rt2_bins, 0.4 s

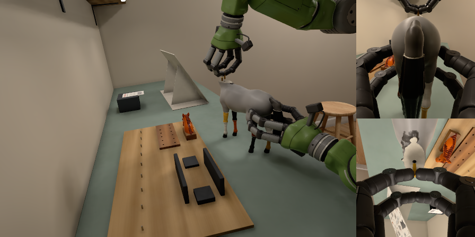R 403 -356 216, 7 -35 -93, 98 20 0, 0, tips 19 -8 130, 18 7 130, -18 5 129, -18 -5 129. L 374 -182 123, 19 -96 18, -98 -20 0, 58, tips 19 37 146, 18 -37 146, -18 -35 146, -18 36 145. Base. Camera 733 260 359, -24 -89 -38, -94 31 -12

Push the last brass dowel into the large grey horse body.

0 128 127 124 128 128 128 255 128 128 128 128 128 128 128 128 128 128 128 128 128 128 128 128 128 128 169 128 128 128 128 128 128 128 128 128 128 128 128 128 128 128
